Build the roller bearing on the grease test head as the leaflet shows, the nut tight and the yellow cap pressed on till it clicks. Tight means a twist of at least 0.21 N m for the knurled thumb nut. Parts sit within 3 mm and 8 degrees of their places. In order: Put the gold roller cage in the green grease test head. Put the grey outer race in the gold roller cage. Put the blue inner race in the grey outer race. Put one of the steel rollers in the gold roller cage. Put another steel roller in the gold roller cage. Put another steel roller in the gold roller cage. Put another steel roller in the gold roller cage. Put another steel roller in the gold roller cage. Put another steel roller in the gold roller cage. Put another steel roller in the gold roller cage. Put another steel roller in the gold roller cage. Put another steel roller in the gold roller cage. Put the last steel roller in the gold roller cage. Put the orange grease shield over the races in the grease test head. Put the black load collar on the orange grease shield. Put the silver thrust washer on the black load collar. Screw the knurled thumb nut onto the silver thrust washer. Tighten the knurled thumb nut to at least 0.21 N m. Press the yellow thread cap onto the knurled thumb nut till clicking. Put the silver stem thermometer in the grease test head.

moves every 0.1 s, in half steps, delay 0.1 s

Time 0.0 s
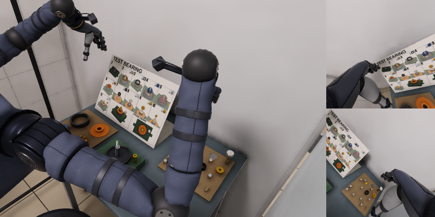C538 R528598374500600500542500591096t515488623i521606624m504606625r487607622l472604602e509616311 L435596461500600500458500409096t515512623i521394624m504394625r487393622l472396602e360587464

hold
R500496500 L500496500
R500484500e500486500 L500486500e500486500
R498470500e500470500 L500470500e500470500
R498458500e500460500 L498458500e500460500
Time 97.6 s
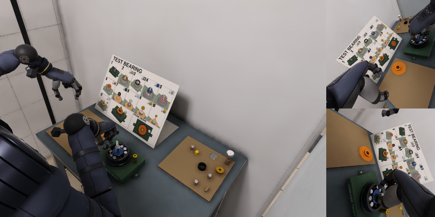C538 R457657394534594497507500600011t515528625i516564626m507544569r490541561l478540555e475647308 L406638440500600500406500466047t515484625i524422626m507422625r490460566l479461559e310615415

R559432513500504500500t500500499i500501499m500499503r500499503l500500502
R588456519500508500500m500500502r500500502l500500502
R610486523500512500500m499500502r500500502
R621508525500514500500m499501502
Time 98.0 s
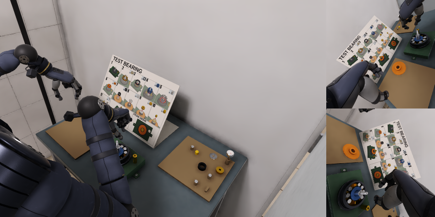C538 R472645398534594496511500599013t515527624i515566625m507543573r490540564l478540558e481643315 L406638440500600500406500466047t515484625i524422626m507422625r490460566l479461559e310615415

R623520526500514498500l501499501
R623524526500516498500r500500501e539478487
R623524527502516498500
R623524527502514500500
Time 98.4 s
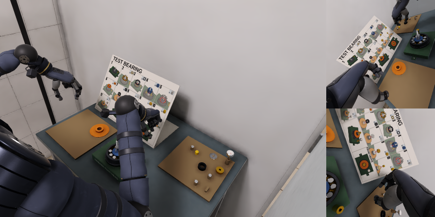C538 R500649403533594492523501597013t515527624i515567625m506544574r490540566l479539559e490639313 L406638440500600500406500466047t515484625i524422626m507422625r490460566l479461559e310615415

R623524526500514500500
R623524526500514498500
R621526527502514498500
R613530526502514498500
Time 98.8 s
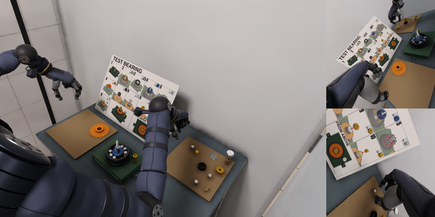C538 R527654409532594488533501594013t515527624i515567625m506544574r490540566l479539559e496633316 L406638440500600500406500466047t515484625i524422626m507422625r490460566l479461559e310615415

R580552517
R541570510500504498500
R514566503
R502548500
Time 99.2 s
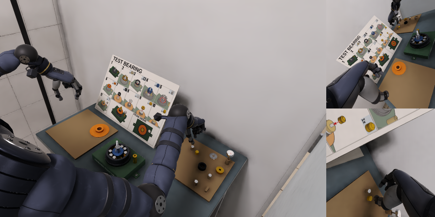C538 R542666412531594486539501592013t515527624i515567625m506544574r490540566l479539559e497631321 L406638440500600500406500466047t515484625i524422626m507422625r490460566l479461559e310615415

R498526500
hold
R498502500
hold
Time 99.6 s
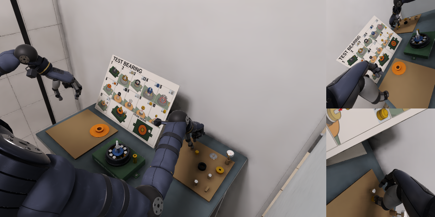C538 R542671412531594486539500592013t515527624i515567625m506544574r490540566l479539559e495632320 L406638440500600500406500466047t515484625i524422626m507422625r490460566l479461559e310615415

hold
hold
R500510500
R498522500
R498526500
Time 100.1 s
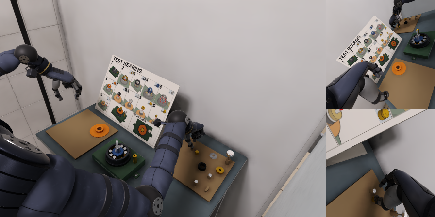C538 R542672412531594486539500592013t515527624i515567625m506544574r490540566l479539559e495632320 L406638440500600500406500466047t515484625i524422626m507422625r490460566l479461559e310615415

R500522500
R500514500
hold
hold
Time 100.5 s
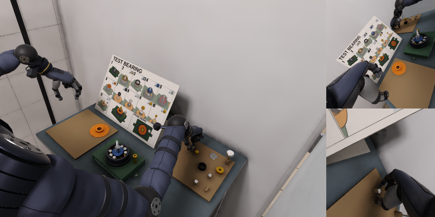C538 R542677412531594486539500592013t515527624i515567625m506544574r490540566l479539559e494633320 L406638440500600500406500466047t515484625i524422626m507422625r490460566l479461559e310615415

Rt500503500i500497500
Ri500496500
Rt500503500
Rt500503500i500496500
Ri500496500
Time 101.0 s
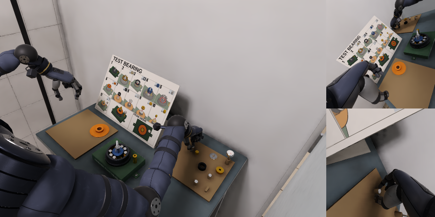C538 R542677412531594486539500592009t515530624i516564625m506544574r490540566l479539559e494633320 L406638440500600500406500466047t515484625i524422626m507422625r490460566l479461559e310615415

Rt500503500i500496500
Rt499503500i500495500
Ri500495500
Rt500501501i499500500
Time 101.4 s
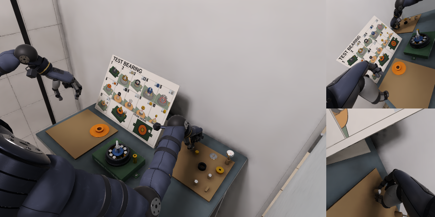C538 R542677412531594486539500592004t515532624i516560626m506544574r490540566l479539559e494633320 L406638440500600500406500466047t515484625i524422626m507422625r490460566l479461559e310615415

Rt501503499i501496498m500500499r500501499
R500494500m500500497r500500498l500500498
R500476500t501506499i501494499r500500497
R494456499t500506499m500500497r500500497l500500497
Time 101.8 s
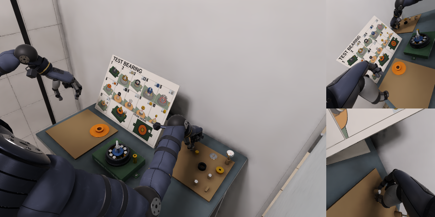C538 R542676412531594486539501592004t515532624i516558625m506544573r490540565l479539558e494633320 L406638440500600500406500466047t515484625i524422626m507422625r490460566l479461559e310615415

R472436495m500500497
R447424490t500505499m500500497r500501498l500501498
R415434486500498500500
R390452481
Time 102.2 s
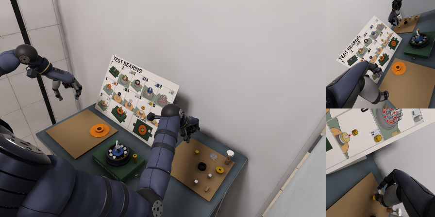C538 R534661411532594487539500592003t515533625i516558626m506544569r490540562l478540556e495633319 L406638440500600500406500466047t515484625i524422626m507422625r490460566l479461559e310615415

R378462479500498500500
R376464478
R375464480498498502500
R375464480498498502500e468516516
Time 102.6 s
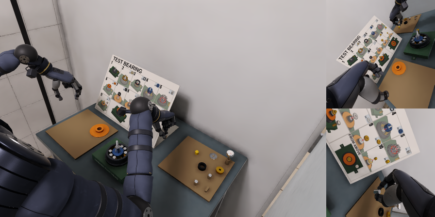C538 R507652406532594488537499593003t515533625i516558626m506544569r490541561l478540555e489638316 L406638440500600500406500466047t515484625i524422626m507422625r490460566l479461559e310615415

R374464480
R374464478500498502500
R376464478
R377470481498498500500
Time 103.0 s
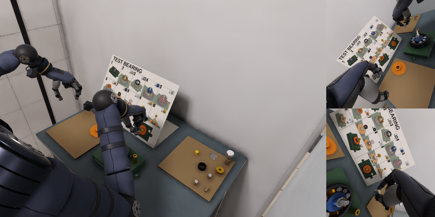C538 R480644401532594489536499593003t515533625i516558626m506544569r490541561l478540555e481642320 L406638440500600500406500466047t515484625i524422626m507422625r490460566l479461559e310615415

R393500484498498500500
R417536486
R455566491
R486578497
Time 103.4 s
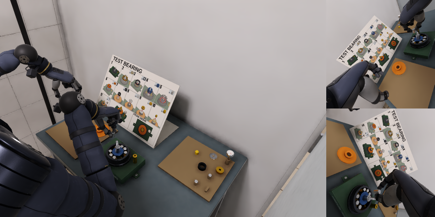C538 R459647398533594489535499594003t515533625i516558626m506544569r490541561l478540555e470645324 L406638440500600500406500466047t515484625i524422626m507422625r490460566l479461559e310615415

R498566500e503510464
R500546500
R500524500
R498508500
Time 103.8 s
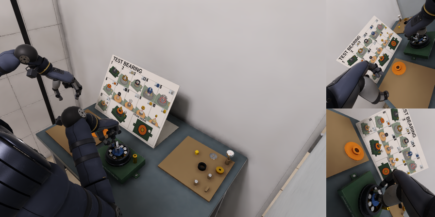C538 R458660398532594488535500594003t515533625i516558626m506544569r490541561l478540555e469648317 L406638440500600500406500466047t515484625i524422626m507422625r490460566l479461559e310615415

hold
hold
hold
R502504502
R501510504
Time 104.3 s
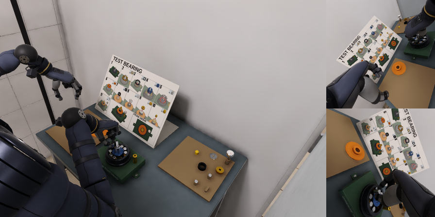C538 R458661398532594488535500594003t515533625i516558626m506544569r490541561l478540555e469648316 L406638440500600500406500466047t515484625i524422626m507422625r490460566l479461559e310615415

R500512502t501505498r500501499
R500510500
R500510500
R500512500
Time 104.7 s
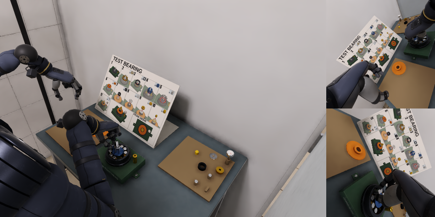C538 R458663399532594488535500594003t516533624i516558626m506544569r490541561l478540555e469648315 L406638440500600500406500466047t515484625i524422626m507422625r490460566l479461559e310615415

hold
R500502500500498500500
hold
hold
